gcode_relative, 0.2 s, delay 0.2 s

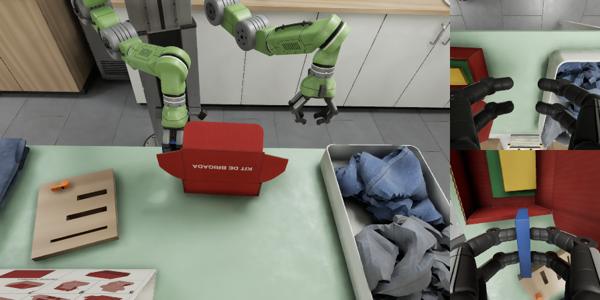R 505 -89 927, 30 -14 -94, 88 -35 33, 10, tips 19 -14 130, 18 12 130, -18 13 130, -18 -13 131. L 575 311 989, 22 -8 -97, 35 94 0, 30, tips 18 23 131, 18 -23 130, -18 -23 130, -18 23 131. Base. Camera 1046 -144 1590, -58 23 -78, 33 94 3

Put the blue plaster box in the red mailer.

T1 G91 G1 X15.6 Y39.1 Z-1.5 A-2.5 B-6.0 C0.2 S0.0
T2 G91 G1 X-0.1 Y0.4 Z-0.1 A0.0 B0.0 C0.0 S29.9
